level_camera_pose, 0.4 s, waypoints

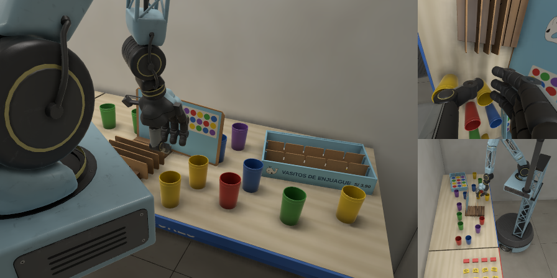R -89 450 779, 17 95 28, 34 -32 88, 15, tips 0 -20 175, 30 18 178, 0 18 178, -30 18 178. Base. Camera 584, 3 49 87, 100 -5 0
R478612445517595528534468588015t500500500i500500500m500500500r500500500 B500500500

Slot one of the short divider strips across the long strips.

R446616451517592534538462584012t500501500i500499500m500499500r500499500
